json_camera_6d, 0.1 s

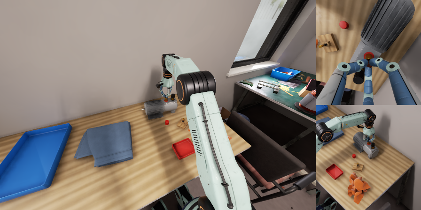R 64 -70 781, 0 77 64, -25 -62 74, 6, tips 0 -10 146, 10 6 146, -10 6 146. Base. Head -34 40. Camera 608, 0 -77 -64
{"arm": {"position": [0.064, -0.070, 0.781], "rotation": [-0.968, 0.162, -0.193, -0.252, -0.618, 0.745], "gripper": 0.006, "thumb": [0.000, -0.010, 0.146], "index": [0.010, 0.006, 0.146], "middle": [-0.010, 0.006, 0.146]}, "base": [0.000, 0.000, 0.000], "head": [-0.586, 0.699]}

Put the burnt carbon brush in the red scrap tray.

{"arm": {"position": [0.064, -0.083, 0.769], "rotation": [-0.968, 0.162, -0.193, -0.252, -0.619, 0.744], "gripper": 0.000, "thumb": [0.000, -0.005, 0.144], "index": [0.003, 0.003, 0.143], "middle": [-0.003, 0.003, 0.143]}, "base": [0.000, 0.000, 0.000], "head": [-0.586, 0.699]}
